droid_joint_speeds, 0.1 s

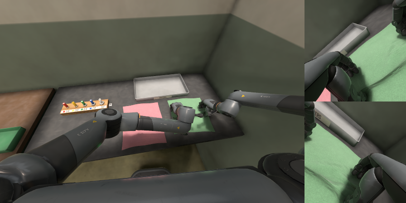R joints 48 91 -86 99 -134 14 -124, 496 -391 818, 6 0 -100, 100 4 6, 54, tips 16 4 124, 26 74 124, 6 75 124, -15 72 121. L joints 59 -2 -91 73 17 -79 104, 485 -204 819, 6 0 -100, -100 -2 -6, 49, tips 17 -10 124, 26 -75 125, 6 -76 125, -15 -73 121. Torso joints 699. Base. Camera 122 -5 1446, 61 -5 -79, -8 -100 0

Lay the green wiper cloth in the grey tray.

[0.00, 0.00, 0.00, 0.00, 0.01, 0.00, -0.01, 0.59, 0.000, 0.000, 0.000, -0.002, -0.035, -0.006, 0.000, -0.037, -0.005, 0.002, -0.023, 0.000, 0.01, -0.03, 0.00, -0.05, 0.01, 0.01, -0.01, 0.65, 0.001, 0.055, 0.001, -0.002, 0.030, 0.000, 0.000, 0.026, 0.000, 0.000, 0.000, 0.000, 0.000, 0.000, 0.000, 0.00]
